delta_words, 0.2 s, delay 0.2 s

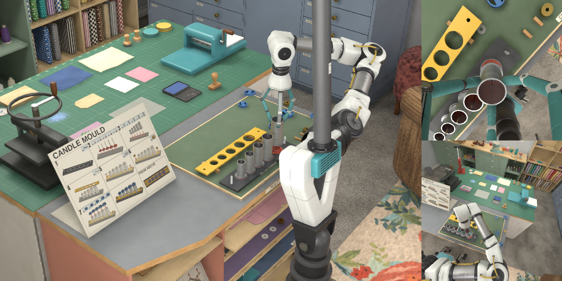R 253 1260 2040, 1 100 0, 86 -1 -51, 40, tips 0 -26 198, 23 13 199, -23 13 199. Base. Camera 2275, 0 55 83, 100 -1 0

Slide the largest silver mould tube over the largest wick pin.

R left 1 down 33 tipaway 0 close 15t500512497i483492495m516492495 B500500500
